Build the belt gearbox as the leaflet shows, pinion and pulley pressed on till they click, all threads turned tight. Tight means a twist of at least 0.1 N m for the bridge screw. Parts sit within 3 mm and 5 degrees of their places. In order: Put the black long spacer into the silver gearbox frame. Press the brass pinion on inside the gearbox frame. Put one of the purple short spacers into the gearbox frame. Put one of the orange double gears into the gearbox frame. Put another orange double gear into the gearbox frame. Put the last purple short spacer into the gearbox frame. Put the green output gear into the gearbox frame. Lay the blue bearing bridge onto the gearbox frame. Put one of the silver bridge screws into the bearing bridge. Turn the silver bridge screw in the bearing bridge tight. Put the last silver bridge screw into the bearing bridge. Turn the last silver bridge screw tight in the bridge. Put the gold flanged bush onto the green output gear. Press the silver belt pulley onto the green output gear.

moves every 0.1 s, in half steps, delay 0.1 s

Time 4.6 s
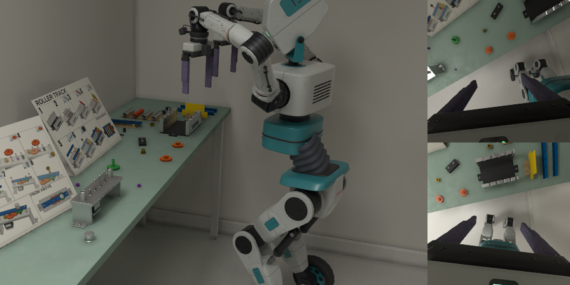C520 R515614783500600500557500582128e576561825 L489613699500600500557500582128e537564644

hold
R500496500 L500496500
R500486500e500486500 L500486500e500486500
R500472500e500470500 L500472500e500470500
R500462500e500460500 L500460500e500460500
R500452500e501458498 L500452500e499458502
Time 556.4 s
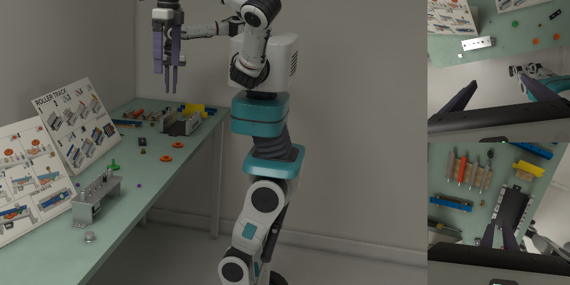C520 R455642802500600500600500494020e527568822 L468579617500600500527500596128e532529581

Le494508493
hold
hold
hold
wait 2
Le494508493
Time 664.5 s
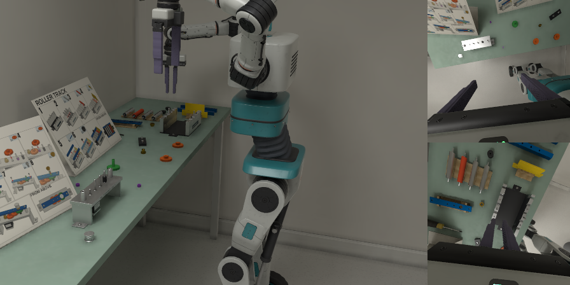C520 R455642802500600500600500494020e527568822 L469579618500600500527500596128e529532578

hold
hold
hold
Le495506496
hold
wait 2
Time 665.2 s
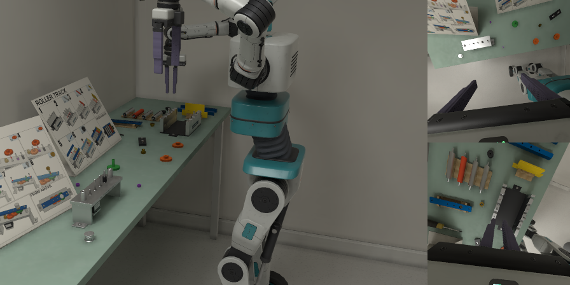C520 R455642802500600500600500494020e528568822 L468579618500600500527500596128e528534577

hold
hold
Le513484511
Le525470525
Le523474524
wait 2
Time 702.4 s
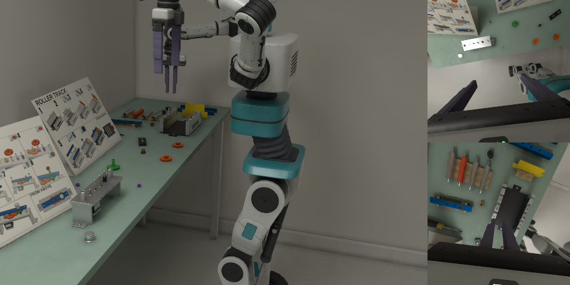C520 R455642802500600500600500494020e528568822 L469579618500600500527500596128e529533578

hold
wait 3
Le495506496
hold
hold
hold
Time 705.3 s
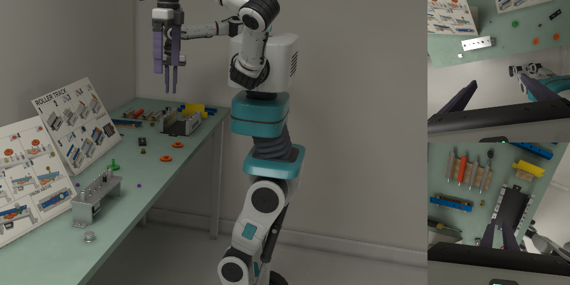C520 R455642802500600500600500494020e528568822 L469578618500600500527500596128e531531580

hold
hold
Le495506496
hold
Le494506493
hold
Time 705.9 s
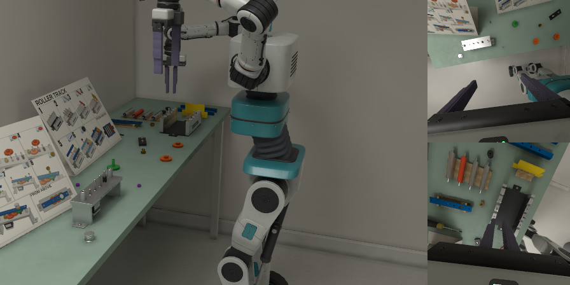C520 R455643802500600500600500494020e528568822 L468579618500600500527500596128e530532579

hold
hold
hold
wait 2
Le493508495
hold
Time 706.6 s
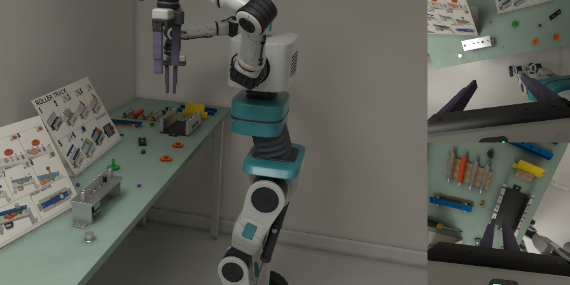C520 R455642802500600500600500494020e527568822 L469579618500600500527500596128e529532578

hold
hold
hold
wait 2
Le493506495
hold
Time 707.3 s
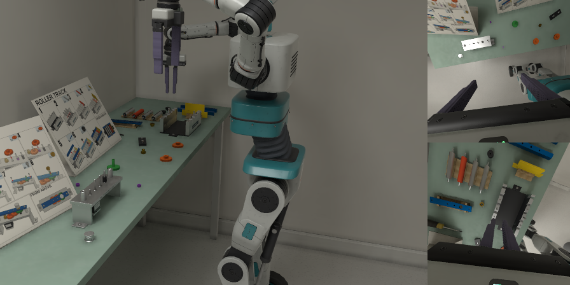C520 R455642802500600500600500494020e528568822 L469579618500600500527500596128e528534578

hold
hold
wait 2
Le515484512
Le527470525
Le525472525
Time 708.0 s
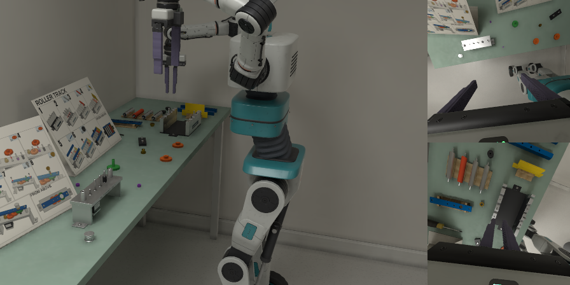C520 R455642802500600500600500494020e527568822 L468579617500600500527500596128e529533578

hold
hold
hold
hold
hold
hold
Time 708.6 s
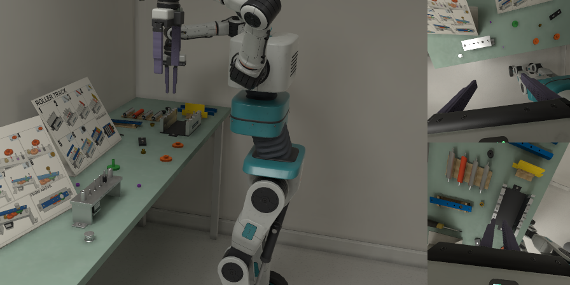C520 R455642802500600500600500494020e527568822 L469579618500600500527500596128e532529581

hold
Le494508493
hold
hold
hold
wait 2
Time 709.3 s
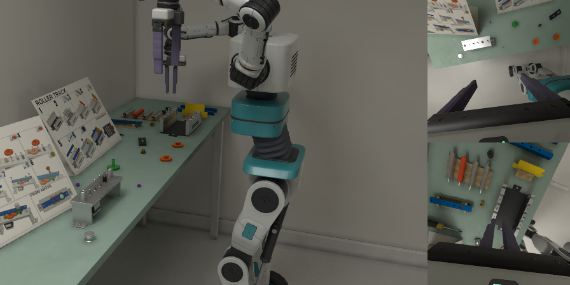C520 R455642802500600500600500494020e528568822 L468579618500600500527500596128e531530581

Le494506493
hold
hold
hold
hold
Le495506496
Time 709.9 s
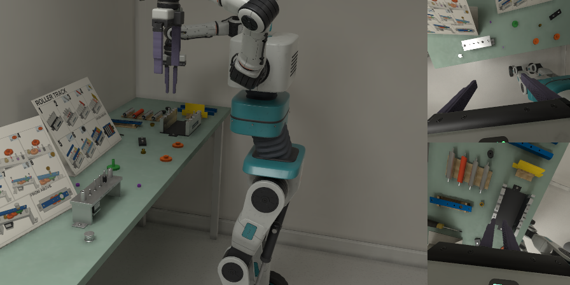C520 R455642802500600500600500494020e527568822 L469579618500600500527500596128e530531580

hold
Le494508493
hold
hold
hold
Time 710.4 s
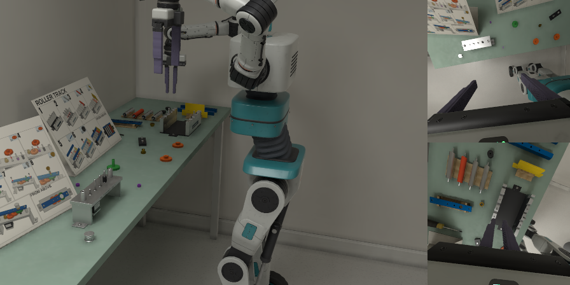C520 R455642802500600500600500494020e528568822 L468579618500600500527500596128e529533579

hold
Le495506496
hold
hold
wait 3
Le493506495
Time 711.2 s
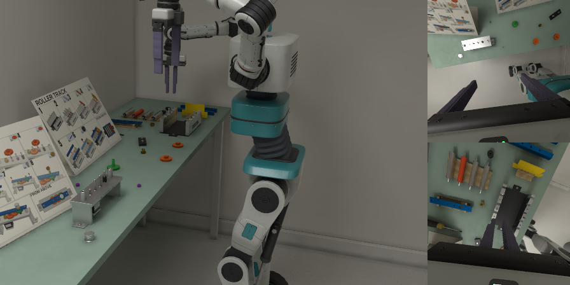C520 R455642802500600500600500494020e528568822 L469579618500600500527500596128e529533578

hold
hold
hold
hold
Le505494504
Le518480515
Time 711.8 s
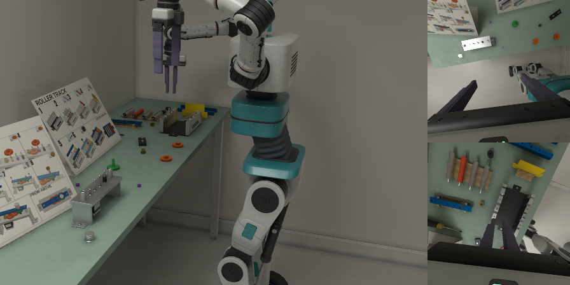C520 R455642802500600500600500494020e528568822 L469579618500600500527500596128e528534577

Le525470525
Le520478521
hold
hold
hold
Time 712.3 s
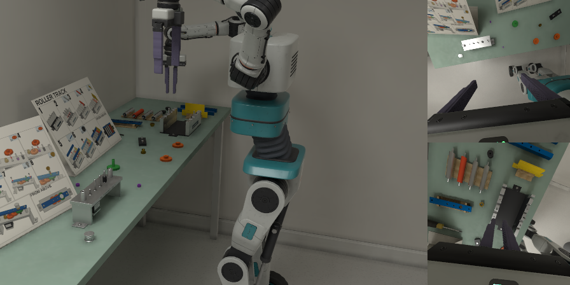C520 R455643802500600500600500494020e528568822 L469579618500600500527500596128e532529582

hold
hold
Le492508493
hold
hold
hold
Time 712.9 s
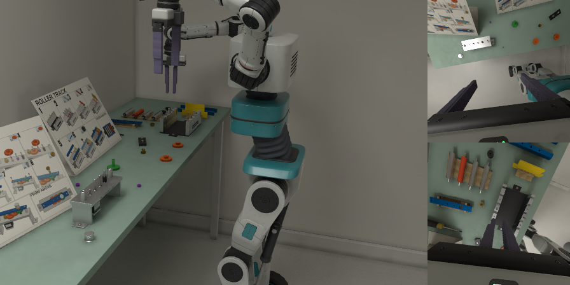C520 R455642802500600500600500494020e528568822 L468579618500600500527500596128e531530580

hold
hold
Le494506493
hold
hold
hold
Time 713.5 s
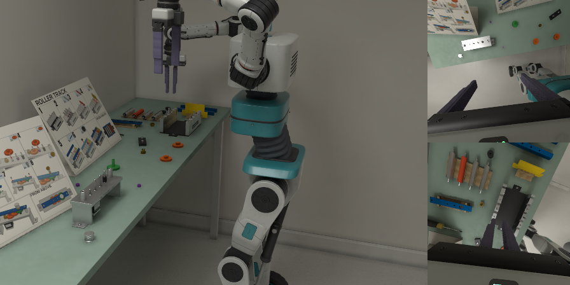C520 R455642802500600500600500494020e527568822 L469579617500600500527500596128e530531580

hold
Le493506495
hold
hold
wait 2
Le493508495
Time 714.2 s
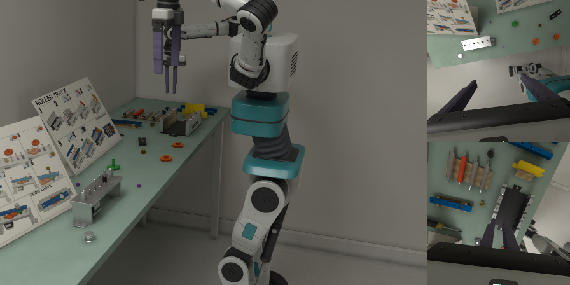C520 R455642802500600500600500494020e527568822 L468579618500600500527500596128e530532579

hold
hold
hold
hold
Le494506493
hold
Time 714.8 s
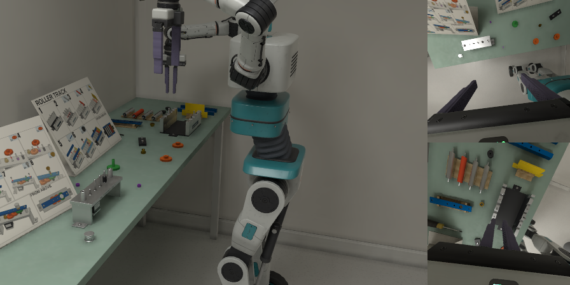C520 R455642802500600500600500494020e528568822 L469579618500600500527500596128e529533578

hold
hold
hold
hold
Le514484514
Le527470525
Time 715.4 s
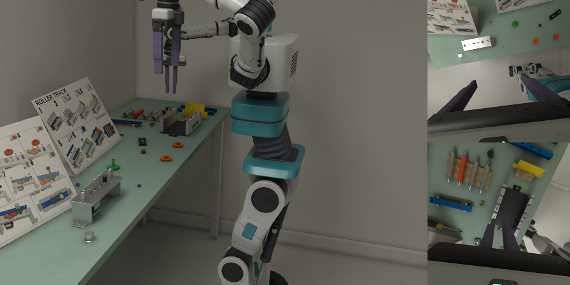C520 R455642802500600500600500494020e527568822 L469579618500600500527500596128e528534577

Le522476521
hold
hold
hold
hold
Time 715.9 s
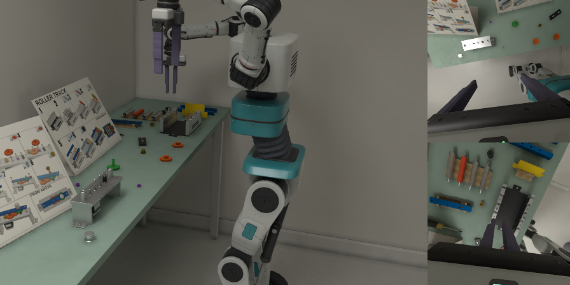C520 R455642802500600500600500494020e527568822 L468579617500600500527500596128e532529581

Le494506493
hold
hold
hold
hold
hold
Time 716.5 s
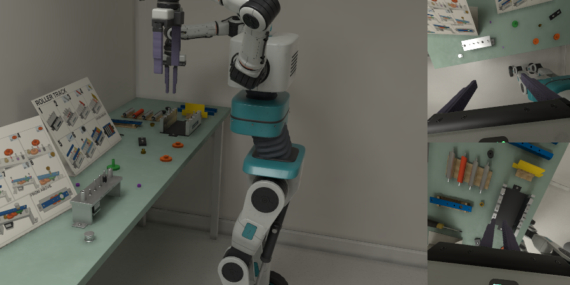C520 R455642802500600500600500494020e527568822 L468579618500600500527500596128e531530581

Le494508493
hold
hold
hold
Le493508495
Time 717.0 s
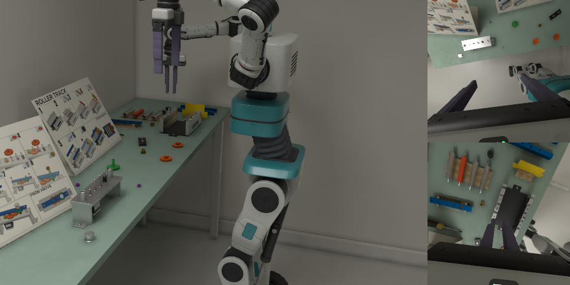C520 R455642802500600500600500494020e527568822 L469579618500600500527500596128e530531580

hold
hold
hold
hold
Le494506493
hold
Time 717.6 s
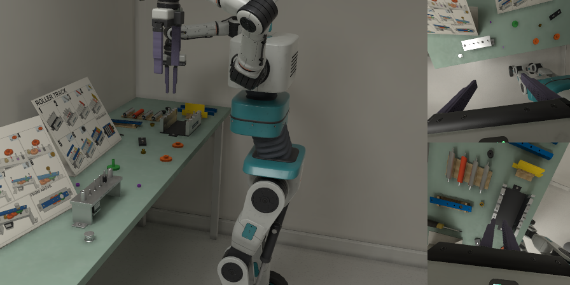C520 R455642802500600500600500494020e528568822 L468579618500600500527500596128e530532579

hold
hold
hold
Le493506495
hold
hold
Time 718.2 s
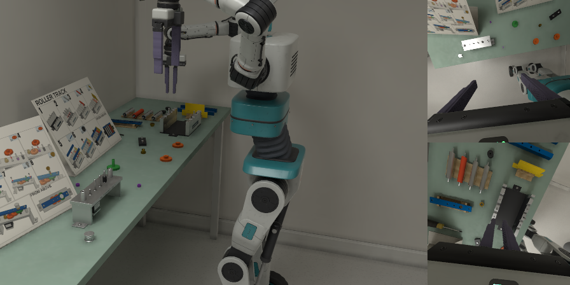C520 R455642802500600500600500494020e527568822 L469579618500600500527500596128e528533578

hold
hold
hold
Le513486511
Le525472525
Le522476521
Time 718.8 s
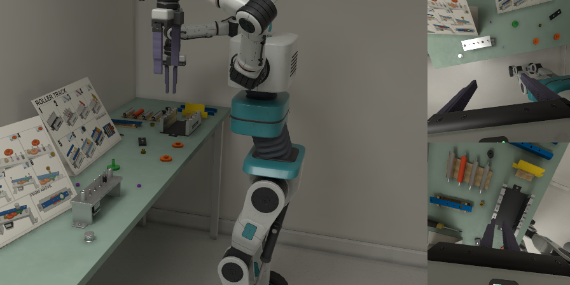C520 R455642802500600500600500494020e527568822 L468579617500600500527500596128e529532579

hold
hold
hold
hold
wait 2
Le495506496
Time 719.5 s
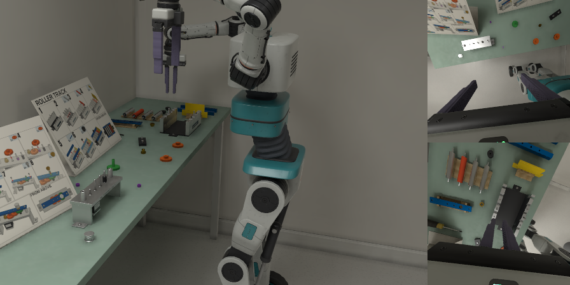C520 R455642802500600500600500494020e527568822 L469579618500600500527500596128e532529581

hold
hold
hold
hold
Le496504494
hold
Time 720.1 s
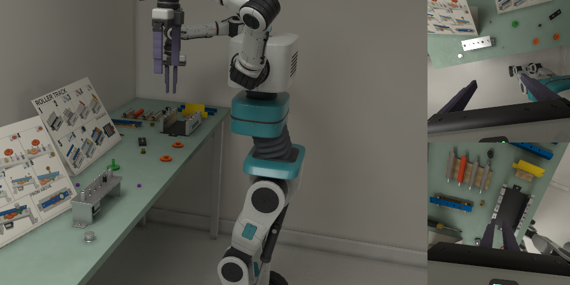C520 R455642802500600500600500494020e528568822 L468579618500600500527500596128e531530581

Le494508493
hold
hold
hold
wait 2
Le494506493
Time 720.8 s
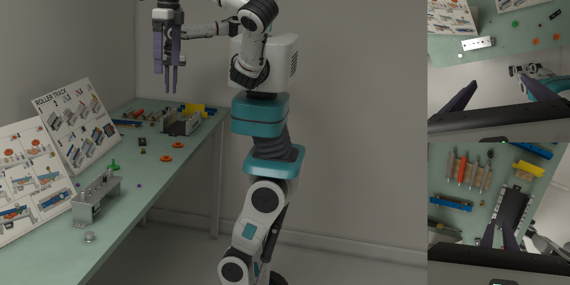C520 R455642802500600500600500494020e528568822 L469579618500600500527500596128e530532579

hold
hold
hold
hold
hold
Le493508495
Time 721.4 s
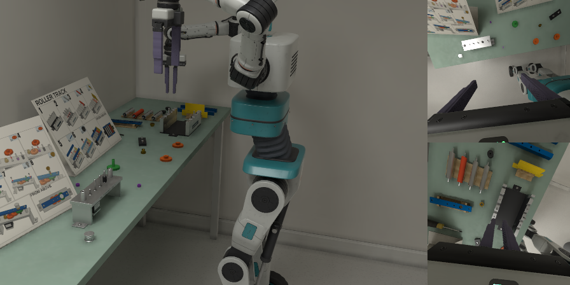C520 R455642802500600500600500494020e527568822 L468579618500600500527500596128e529532579

hold
hold
hold
hold
hold
Le493506495
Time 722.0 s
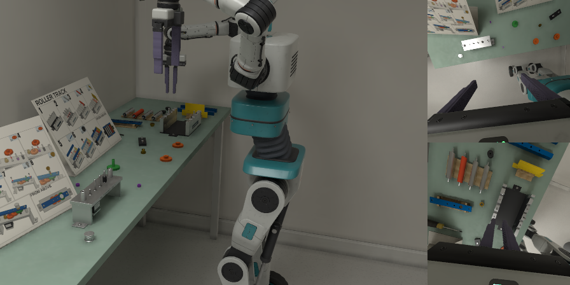C520 R455642802500600500600500494020e528568822 L469579618500600500527500596128e529533578

hold
hold
hold
hold
Le514484514
Le527470525
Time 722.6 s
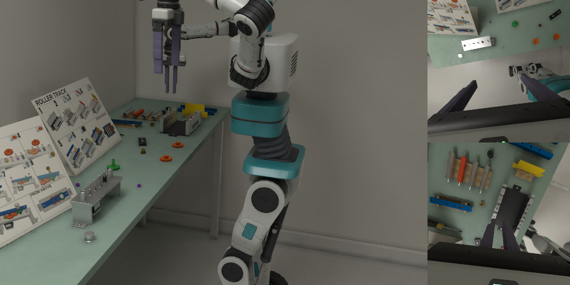C520 R455642802500600500600500494020e528568822 L468579618500600500527500596128e528534577

Le524474522
hold
hold
hold
hold
